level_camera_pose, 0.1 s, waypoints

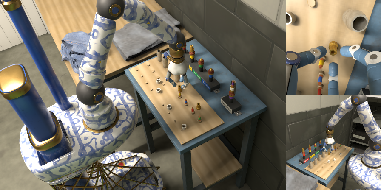R 18 1050 997, 0 100 0, 100 0 5, 28, tips 0 -22 146, 20 11 146, -19 11 147. Base. Camera 1101, -11 74 67, 99 14 0
R505763499500600500600500505028t500500500i500500500m500500500 B500500500

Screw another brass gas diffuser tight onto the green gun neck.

R505768499500600500600500505028t500501500i499499500 B501500500
